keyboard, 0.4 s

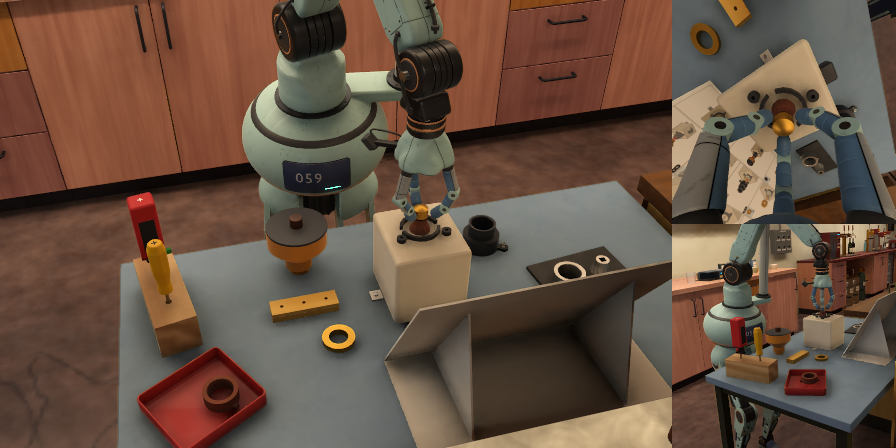R 121 700 949, 0 100 0, 74 0 67, 31, tips 0 -23 146, 21 12 147, -20 11 146. Base. Camera 886, -2 61 79, 100 3 0

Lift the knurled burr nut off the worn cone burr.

> e44 thumb 0 -1 0
